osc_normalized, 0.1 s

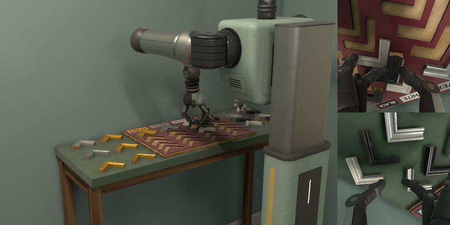R 586 -405 59, 3 8 -100, -70 72 4, 30, tips 0 -25 145, 23 103 129, 0 23 147, -23 102 129. L 493 -36 60, 5 -13 -99, 65 76 -7, 20, tips 0 19 144, 23 -78 145, 0 -18 146, -23 -78 145. Base. Camera -981 1088 636, 80 -53 -28, -56 -83 -1

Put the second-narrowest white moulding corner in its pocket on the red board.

[0.041, -0.104, 0.000, 0.000, 0.000, 0.000, 0.51, 0.000, 0.000, 0.000, 0.000, 0.000, 0.000, 0.000, 0.000, 0.000, 0.000, 0.000, 0.000, 0.025, -0.141, 0.001, -0.001, 0.009, 0.000, 0.92, 0.000, 0.000, 0.000, 0.000, 0.000, 0.000, 0.000, 0.000, 0.000, 0.000, 0.000, 0.000, 0.000, 0.000, 0.000]
